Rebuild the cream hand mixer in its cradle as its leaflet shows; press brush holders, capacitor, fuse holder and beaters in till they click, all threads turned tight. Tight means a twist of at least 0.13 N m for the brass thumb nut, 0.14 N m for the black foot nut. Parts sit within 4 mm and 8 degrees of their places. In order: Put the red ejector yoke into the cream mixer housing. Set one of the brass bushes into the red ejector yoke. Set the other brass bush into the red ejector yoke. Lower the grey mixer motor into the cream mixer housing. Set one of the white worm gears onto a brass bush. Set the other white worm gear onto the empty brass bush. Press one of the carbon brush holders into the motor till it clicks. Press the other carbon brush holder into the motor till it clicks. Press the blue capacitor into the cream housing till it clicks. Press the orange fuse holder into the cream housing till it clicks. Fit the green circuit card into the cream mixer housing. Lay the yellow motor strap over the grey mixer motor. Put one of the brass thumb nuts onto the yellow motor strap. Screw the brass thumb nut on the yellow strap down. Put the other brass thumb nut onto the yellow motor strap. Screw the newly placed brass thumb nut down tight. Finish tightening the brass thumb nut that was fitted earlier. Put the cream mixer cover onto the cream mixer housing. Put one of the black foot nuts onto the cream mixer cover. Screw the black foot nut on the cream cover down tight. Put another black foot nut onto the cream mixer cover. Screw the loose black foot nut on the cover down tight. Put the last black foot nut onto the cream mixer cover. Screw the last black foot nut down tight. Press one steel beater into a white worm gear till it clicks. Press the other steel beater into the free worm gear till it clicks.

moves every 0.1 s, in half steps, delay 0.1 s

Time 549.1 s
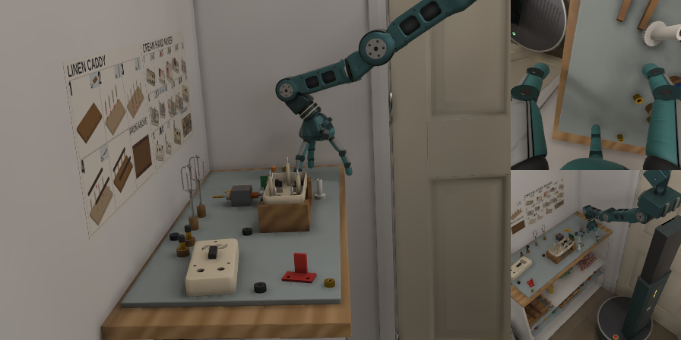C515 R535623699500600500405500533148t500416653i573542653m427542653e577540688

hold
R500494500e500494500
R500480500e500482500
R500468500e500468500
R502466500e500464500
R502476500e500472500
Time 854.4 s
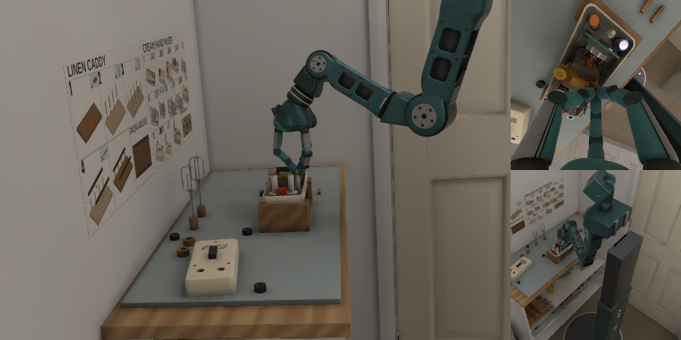C515 R518600627500600500599500487004t500490650i509505650m490506651e587567593

hold
hold
Rt500526481
R500506500t500518488i475486480m526485479
R500502500t500502497i493496494m508495494
R500498500t500490502i507504501m494504501
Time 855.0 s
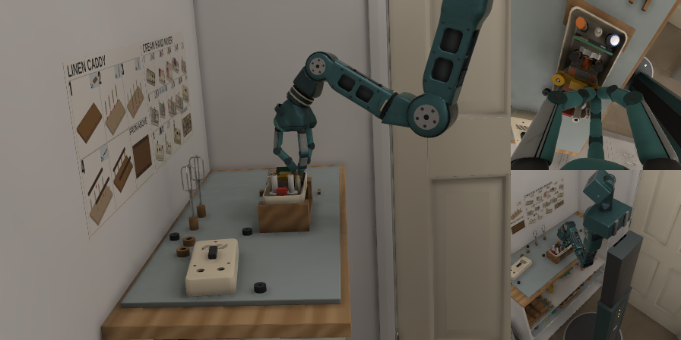C515 R518600627500600500597500476004t500490650i509505650m490506651e587568593

R498490500t500488503i510506502m491505502
R498480500t500488503i511506503m489506502
R500476496500500500500t500494502i506504502m494504502
R501476488500498500500t500499500i502501501m498501501
R503476468500490500500
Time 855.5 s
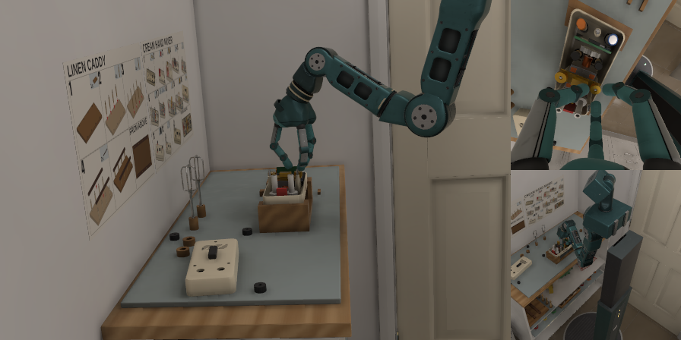C515 R518597627500600500597500475027t500478653i519511652m481511652e586567593

R506474444500482500500
R509472418500472500500
R511472401500462500500
R512470393498454500500i499500500
R511470395498450500500
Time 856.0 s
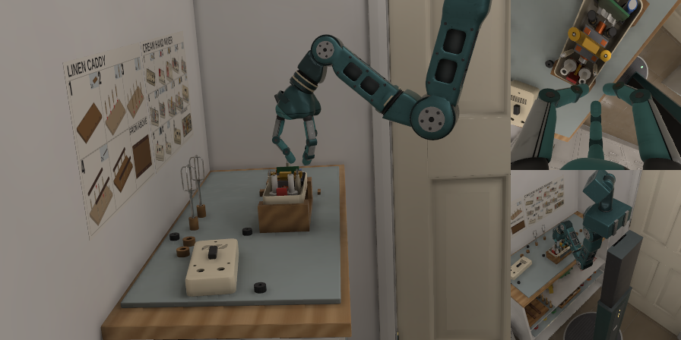C515 R519590610500600501600500495026t500479652i519511653m481511653e589568589

R511472395498444498500
R509472394498440498500
R510470392498438500500
R510474392498438500500
R512478393498436500500
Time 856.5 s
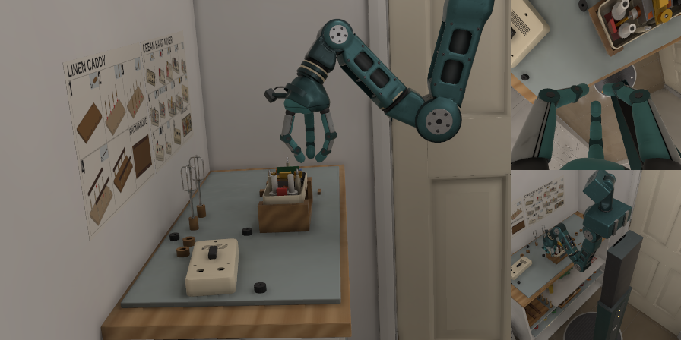C515 R523582582500600501589500545026t500479652i518510653m481511653e587568584

R512482393498436498500
R510490390498436498500
R510496388498436500500
R510498388498438500500
R510498388498440498500
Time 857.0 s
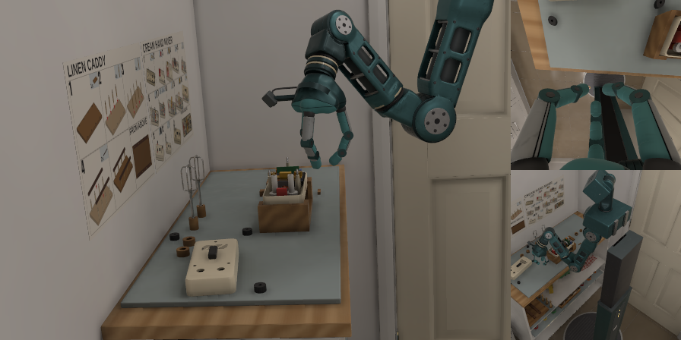C515 R526578552500600501549499587026t500479652i518510653m481511653e581566576

R512500389498444498500
R510500388496448500500
R510500388496454500500
R510500390498460500500
R509500413498470500500
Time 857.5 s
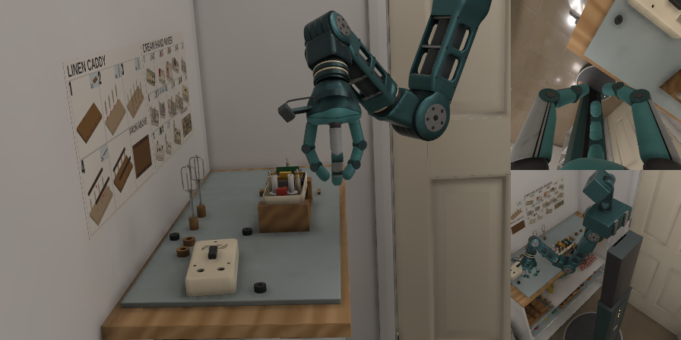C515 R529578523500600501501499600026t500479652i518510653m481511653e574562564

R507498436498480500500
R502498466
hold
hold
R500500502
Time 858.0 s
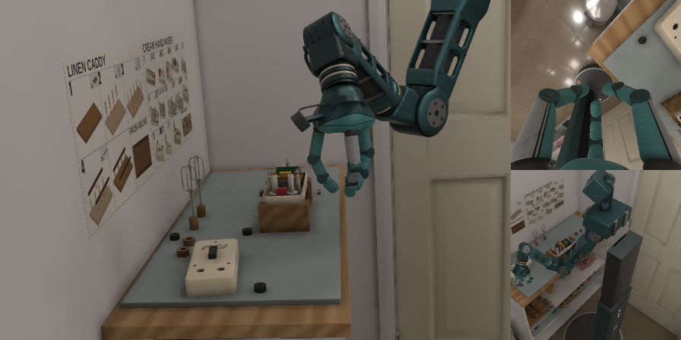C515 R531578508500600500485500599026t500479652i518510653m481511653e571559556

hold
B500500498
B500500493
B500500487
B500500481
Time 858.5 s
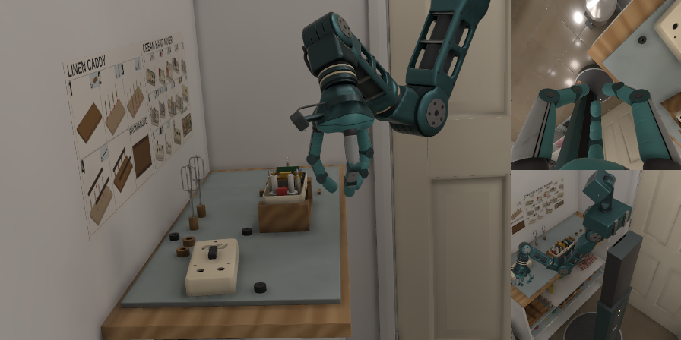C515 R530578509500600500486500599026t500479652i518510653m481511653e571559557

B500500476
R500500502 B500500470
B500500465
B500500461
B500500457
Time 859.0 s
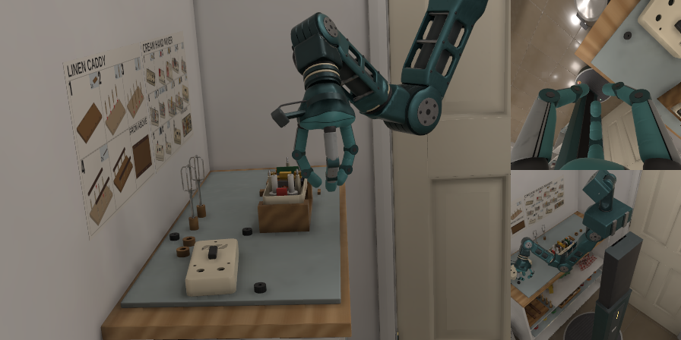C515 R524578519500600500496500600026t500479652i518510653m481511653e570559562

R500500502 B500500452
B500500447
B500500443
B500500439
B500500435
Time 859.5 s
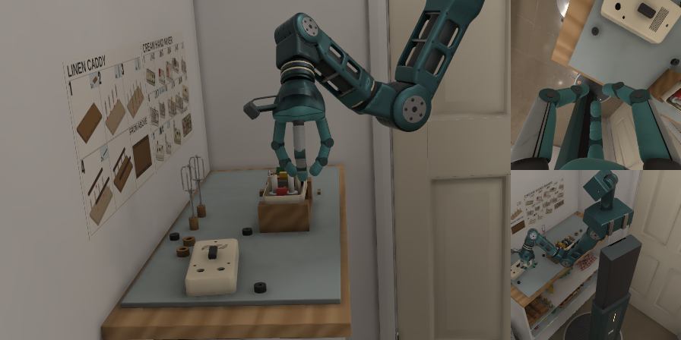C515 R514578539500600500514500599026t500479652i518510653m481511653e567559573

B500500431
B500500428
R500498502 B500500426
B500500423
B500500421
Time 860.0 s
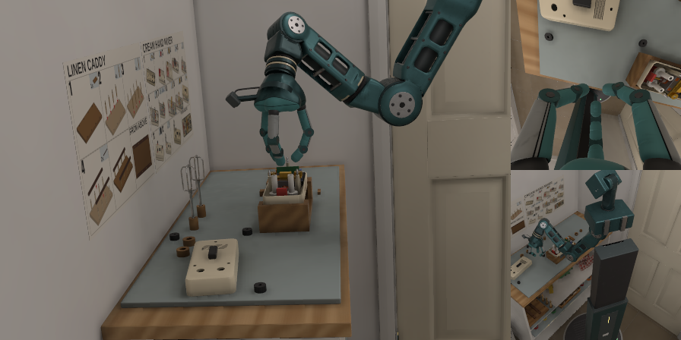C515 R508578569500600500539500592026t500479652i518510653m481511653e568559589

B500500418
B500500416
B500500415
B500500414
B500500413
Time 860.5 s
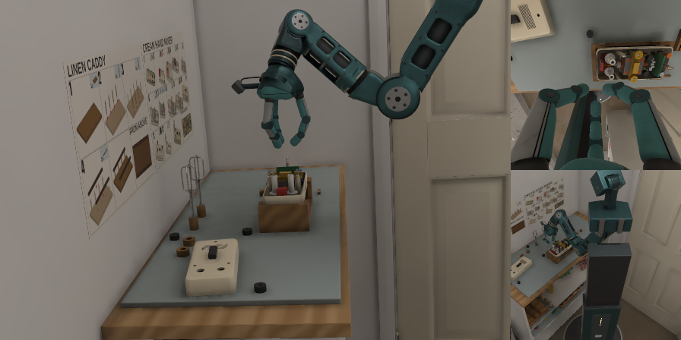C515 R510578606500600500565500576026t500479652i518510653m481511653e573559606

B500500412
B500500413
B500500412
B500500413
B500500414
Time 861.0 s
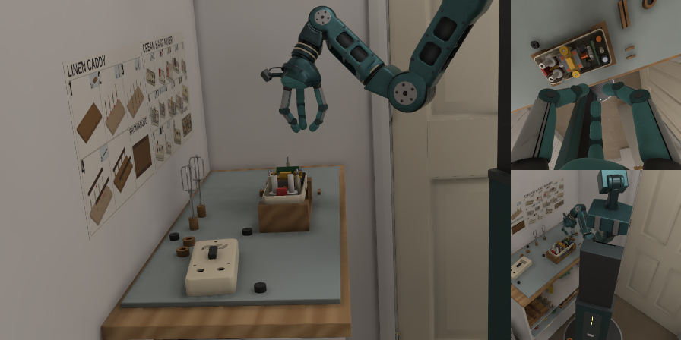C515 R525578642500600500586500551026t500479652i518510653m481511653e585559622

B500500416
B500500417
B500500419
B500500421
B500500423
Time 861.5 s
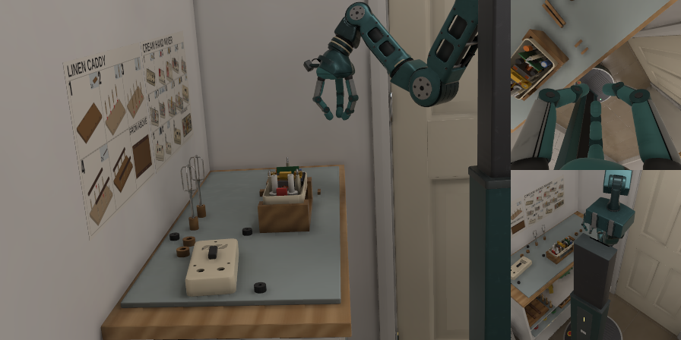C515 R550578670500600500598500521026t500479652i518510653m481511653e600559633

B500500427
B500500430
B500500433
B500500437
B500500441
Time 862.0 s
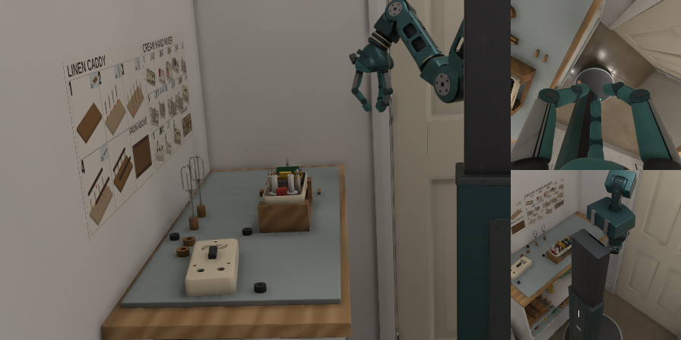C515 R577578688500600500600500494026t500479652i518510653m481511653e616559638

B500500445
R498500500 B500500450
B500500454
B500500459
B500500463
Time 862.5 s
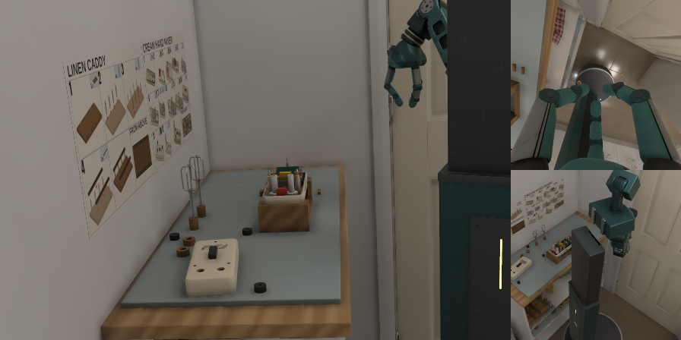C515 R600578695500600500597500474026t500479652i518510653m481511653e628559639

B500500469
B500500474
B500500479
R498500500 B500500484
B500500490
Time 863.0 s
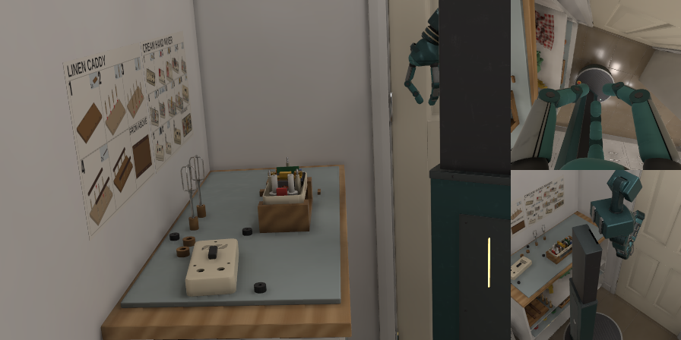C515 R613578698500600500593500464026t500479652i518510653m481511653e634559638

B500500495
B502500502
B506500510
R500500500 B511500521
R500502502 B517500530
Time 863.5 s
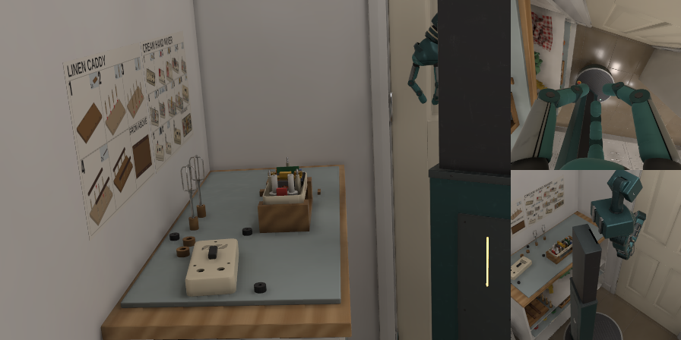C515 R614577698500600500593500463026t500479652i518510653m481511653e635559639

B522501539
B527501548
B531502555
B535502561
R498500500 B539502567
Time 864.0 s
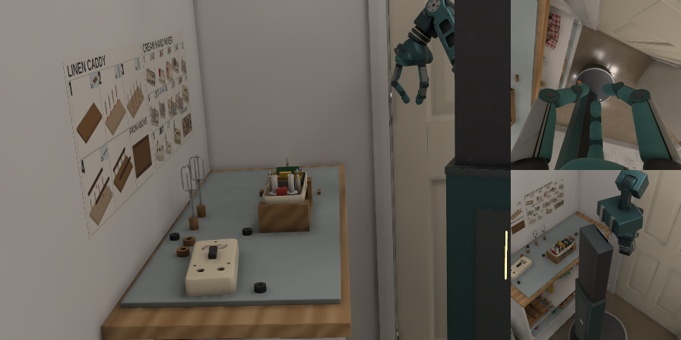C515 R603578706500600500597500478026t500479652i518510653m481511653e633559650

R498500502500498500500 B542503571
B544503577
B545503579
B547504581
B547504582
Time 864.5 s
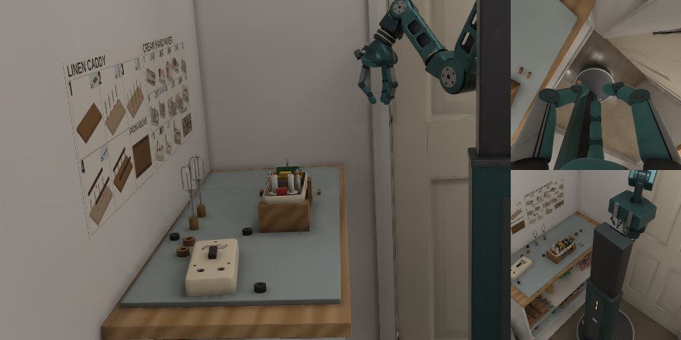C515 R580578714500600500600500506026t500479652i518510653m481511653e624559669

B547504580
B546504578
B545504576
B543503573
B540503567
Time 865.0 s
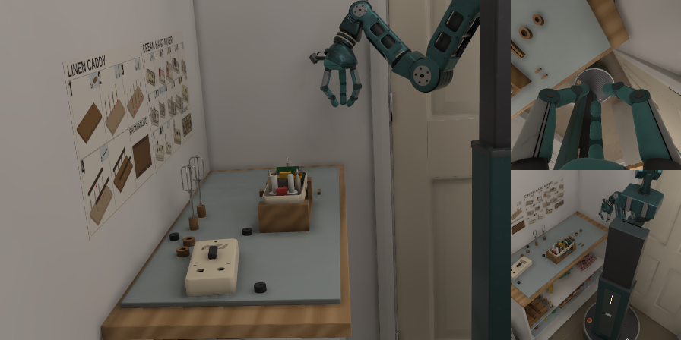C515 R554578716500600500593500536026t500479652i518510653m481511653e609559686

R500500498 B536503563
B532502556
B528502547
B523502539
B518501531
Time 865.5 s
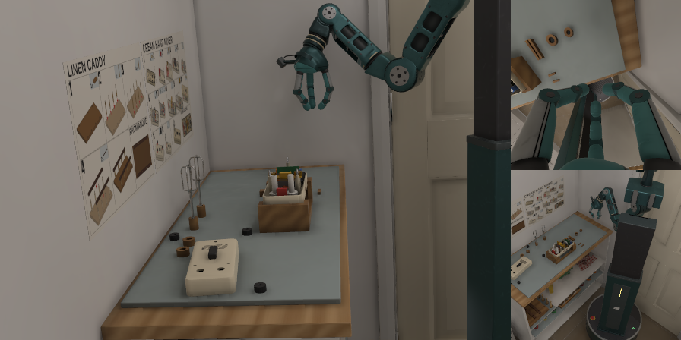C515 R534578712500600500583500556026t500479652i518510653m481511653e595559696

B513501522
R502498500 B508501514
R502498500500502500500 B503501508
B501501508
B500501517
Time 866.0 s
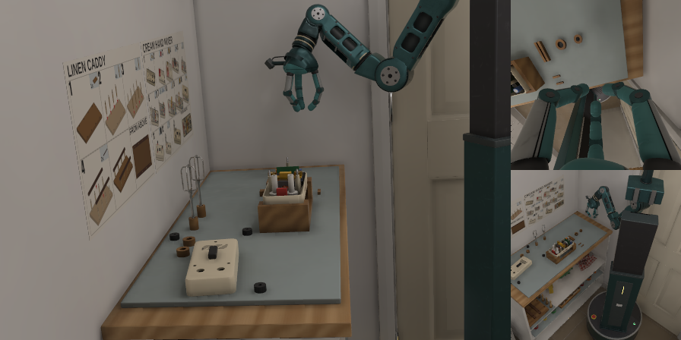C515 R528578711500600500579500561026t500479652i518510653m481511653e590559699

B501501527
B502501536
R498502500 B503501544
B503501551
R500500498 B504501558
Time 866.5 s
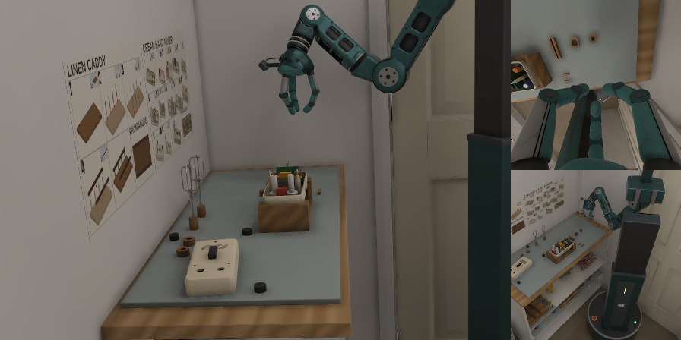C515 R523578700500600500572500569026t500479652i518510653m481511653e586559694

B504501564
B504501569
B504501574
R500500498500498500500 B505501578
B505501581
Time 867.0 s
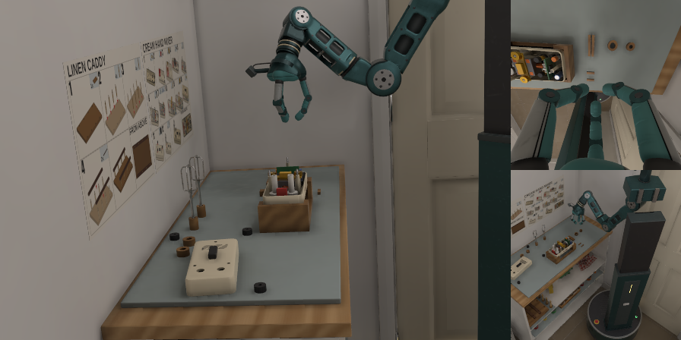C515 R516578673500600500553500585026t500479652i518510653m481511653e578559683

B505501581
B504501581
B504501580
B504502578
B504502575
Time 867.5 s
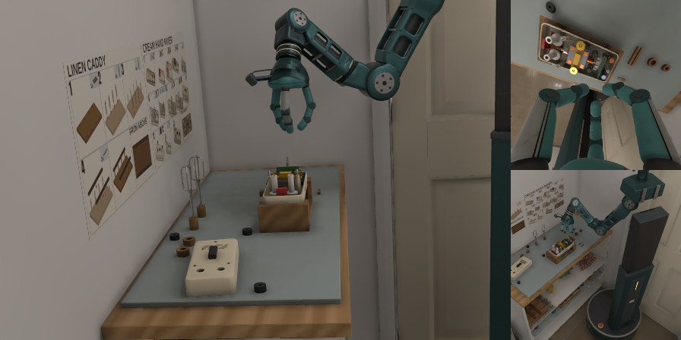C515 R517578638500600500525500597026t500479652i518510653m481511653e573559667

B504502571
B504502565
B503502558
R500500502 B502502550
B502502544
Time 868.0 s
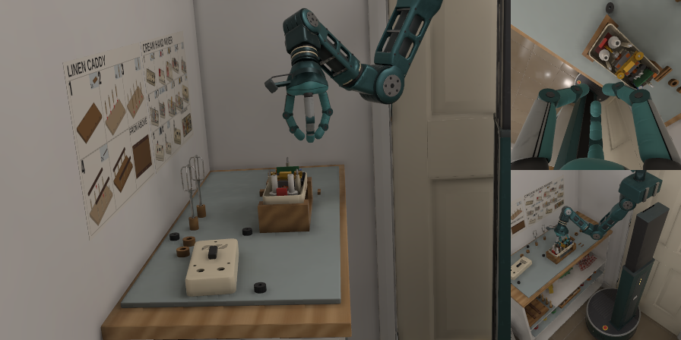C515 R525578610500600500499500600026t500479652i518510653m481511653e572559652

B501502536
B501502526
R498500502 B500502517
R498500502500502500500 B500502508
hold
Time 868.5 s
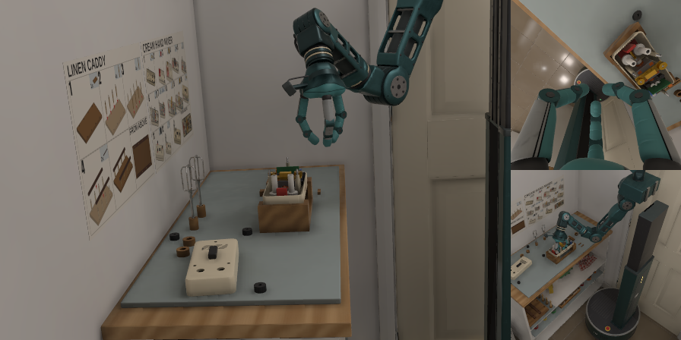C515 R532578599500600500487500599026t500479652i518510653m481511653e574559646

hold
hold
R484508516500498500500 B500500500
R466520535500494500500
R450530551500488500500
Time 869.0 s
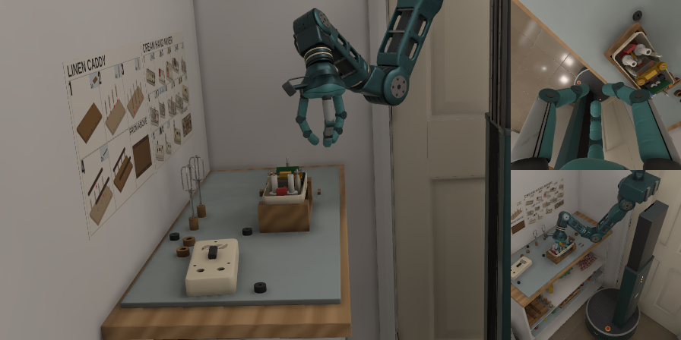C515 R531578600500600500487500599026t500479652i518510653m481511653e573559646

R441534562500484500500
R436534568500482500500
R437536566500480500500
R439536566500480500500
R441536562500482500500
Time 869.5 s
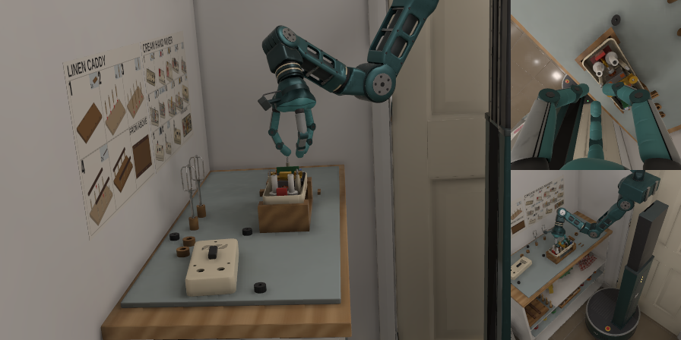C515 R515587616500600500473500596026t500479652i518510653m481511653e566557654

R448536555500486502500
R457532546500490502500
R475526529
R491520511502498500500
R498510500
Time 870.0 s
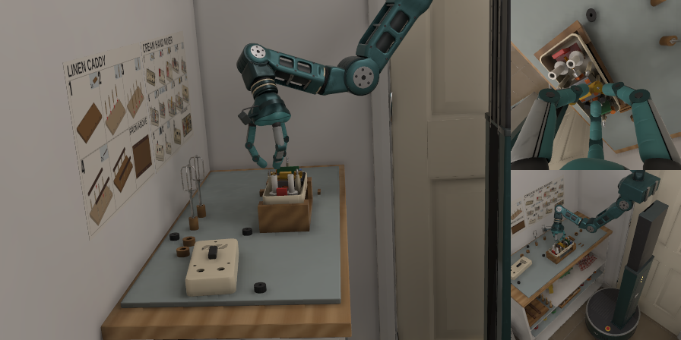C515 R503596629500600499462501592026t500479652i518510653m481511653e559553659

R500502498
hold
hold
hold
hold
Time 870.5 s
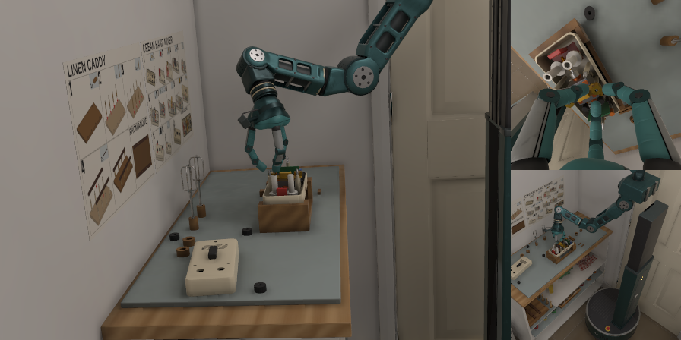C515 R502598629500600500461500592026t500479652i518510653m481511653e559553659

R500502500
R498504502500502500500
R498510502
R500516502
R500516500
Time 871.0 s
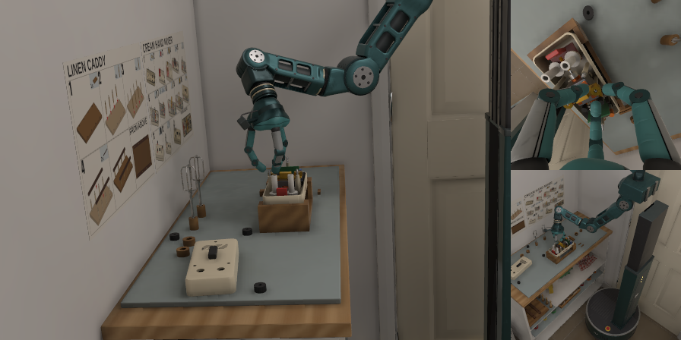C515 R502599629500600500462500593026t500479652i518510653m481511653e559553659

R500510500
R500504500
hold
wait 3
Rt500505500i495497500m505497500
hold
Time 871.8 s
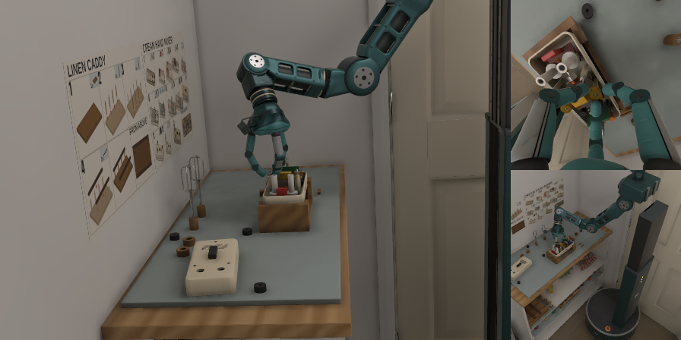C515 R502601629500600500462500593026t500479652i518510653m481511653e559554659

R500500498t500505500m505497500
Rt500505500i495497499m506497499
Rt500505500i499499499m502499499
Rt500506497i491495495m509495495
Rt500518489i476486484m524486483
Rt500528480i464479470m536479469
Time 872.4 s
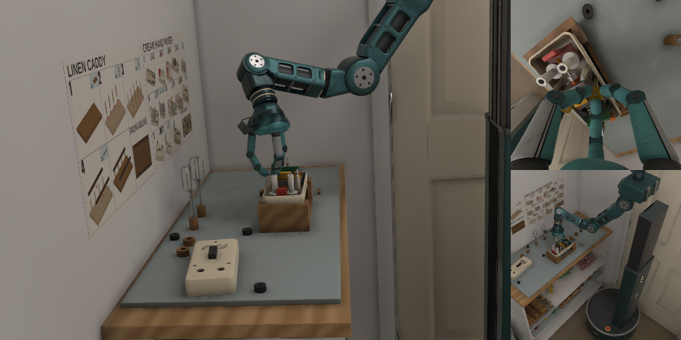C515 R502601629500600500462500593015t500485653i514508653m486508653e559554659

Rt500530478i462478466m538478465
Rt500528481i466480469m535480469
Ri468481469m534480468
hold
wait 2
R502506498500528500500
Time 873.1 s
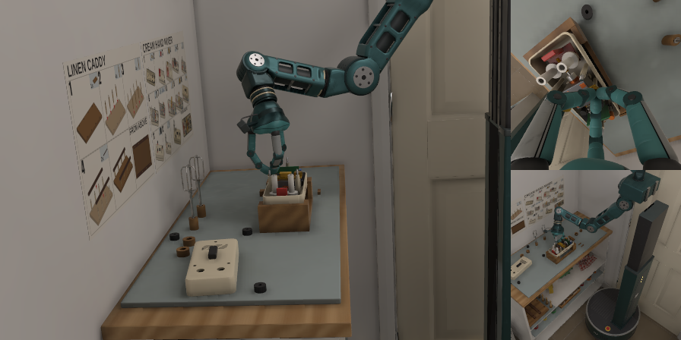C515 R502600629500600500462500593003t500491649i508505650m491505651e559553659

R502506498500556500500
R502506498498566500500
R502506498498568500500
R502506498500570500500
R502506498500570500500
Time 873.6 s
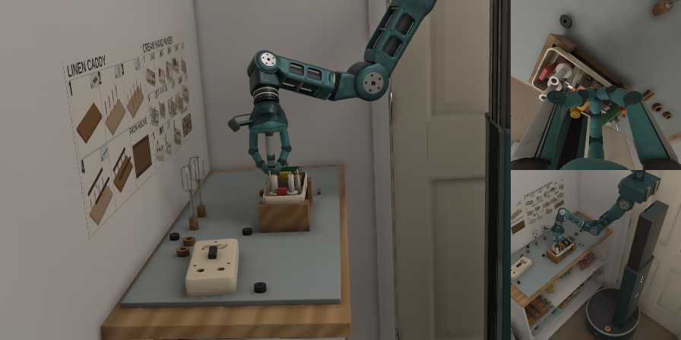C515 R502600629500600500505500600003t500491649i508505650m490506651e566558660

R500506498500570500500
R500506498500570500500
R500506498500570500500
R500506498500566500500
R500506498500542502500
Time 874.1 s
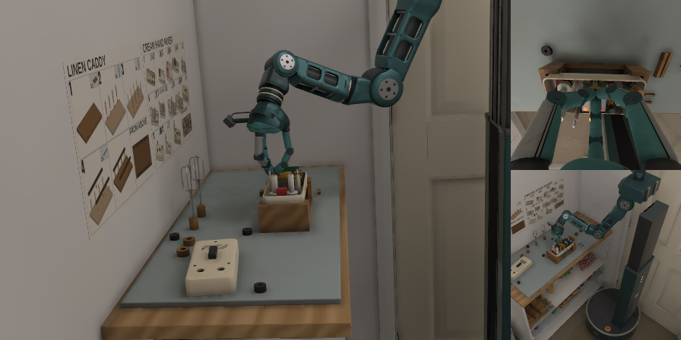C515 R502600629500600500563500578003t500491649i508505650m490506651e574562660

hold
R498506498500506500500
hold
hold
R498504498t500524483i468481470m534480469
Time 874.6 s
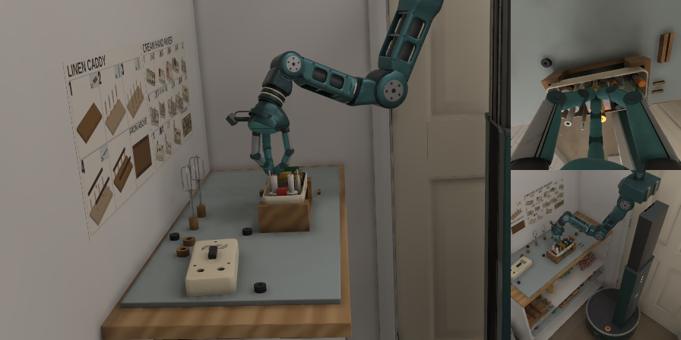C515 R502600629500600500576500566004t500491649i509505650m490506651e575563659

R498502500t500516489i476486480m525485479
R498500500t500498498i496498495m505497494
R498496500t500485503i512507502m489506501
R498486498t500483504i515509503m486508502
R500478500t500485504i516509503m485509503
R502478504t500494501i508504502m492504502
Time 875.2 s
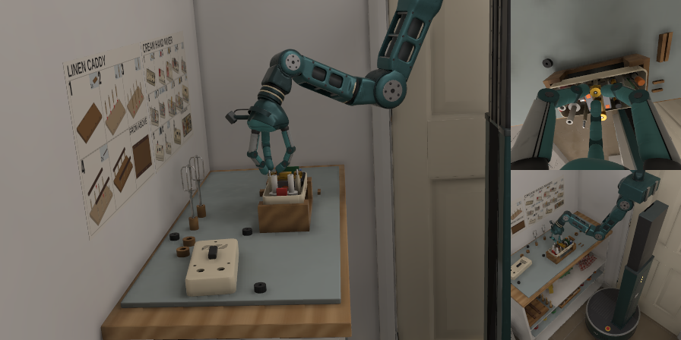C515 R502599629500600500576500565027t500477652i518511652m481511651e575563659

R501478510t500499500i502501500m498501501
R501474532500502500500t500501500
R504474557500506500500
R506472579500510500500
R506470591500510498500
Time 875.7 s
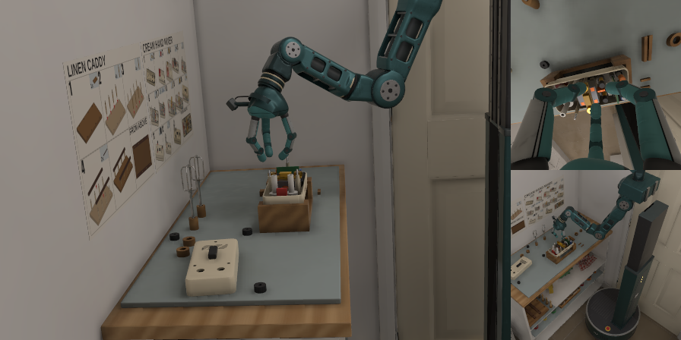C515 R503592638499600500578501562036t500474653i523513652m477513653e575563661

R508470595500512498500
R508472597500514498500
R508472597500514500500
R506472595500514500500
R508472595502512498500
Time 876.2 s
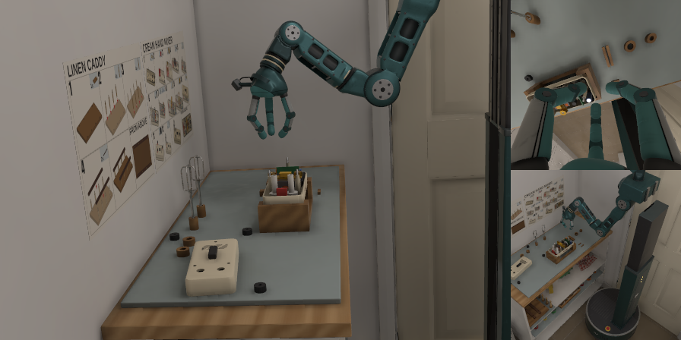C515 R504584664499600499585501552036t500474653i523513652m477513653e575563670

R506472591502510498500
R504476575502508498500
R504482555
R503492528500502500500
hold
